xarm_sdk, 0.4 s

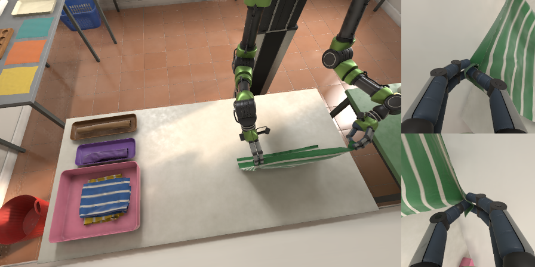R 630 -291 270, 92 12 -36, 38 -14 92, 0, tips 0 -3 146, 12 5 147, -12 6 147. L 629 151 270, 71 -68 -19, -54 -35 -76, 0, tips 0 4 146, 12 -4 148, -12 -4 147. Base. Camera 844 -563 1057, -44 6 -90, 16 99 -1
right.set_servo_cartesian([629.9, -290.5, 270.4, 111.6, -9.9, 93.5])
right.set_gripper_position(0)
right.move_thumb(0.0, -3.2, 145.7)
right.move_index(11.5, 4.9, 147.4)
right.move_middle(-11.5, 5.6, 147.2)
left.set_servo_cartesian([628.8, 151.3, 269.8, -104.0, -38.2, -124.9])
left.set_gripper_position(0)
left.move_thumb(0.0, 3.7, 145.7)
left.move_index(11.5, -4.5, 148.0)
left.move_middle(-11.5, -4.2, 147.5)
base.move(0.0, 0.0, 0.0)

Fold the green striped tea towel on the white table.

right.set_servo_cartesian([661.3, -290.4, 240.7, 114.5, -7.6, 93.1])
right.move_thumb(0.0, 15.6, 134.6)
right.move_index(11.5, -11.0, 139.4)
right.move_middle(-11.5, -9.6, 139.6)
left.set_servo_cartesian([659.8, 152.0, 240.9, -106.1, -33.2, -125.5])
left.move_thumb(0.0, -13.9, 136.2)
left.move_index(11.5, 12.0, 140.2)
left.move_middle(-11.5, 10.7, 140.3)
base.move(0.0, -0.1, 0.0)
